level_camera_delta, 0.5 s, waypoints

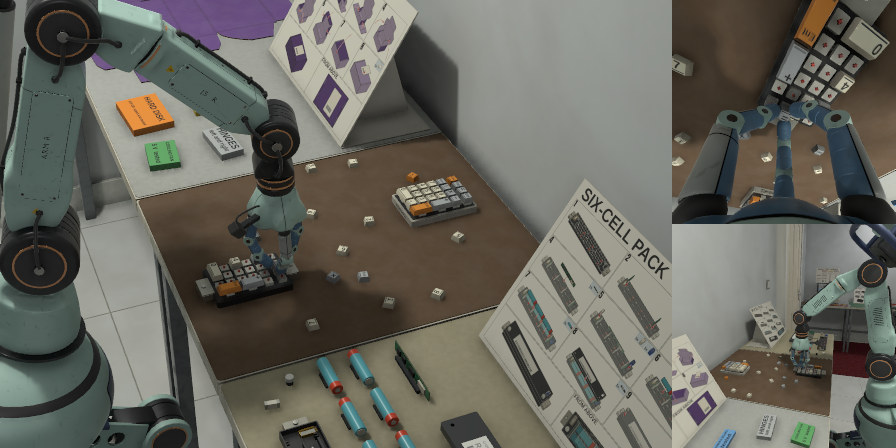R -86 1159 1421, 0 100 0, -34 0 94, 14, tips 0 -14 146, 14 8 146, -13 7 147. Base. Camera 1199, 0 61 80, 100 -1 0

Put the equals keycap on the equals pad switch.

R500500500500500500511t500494500i504502500m495503500 B500500500
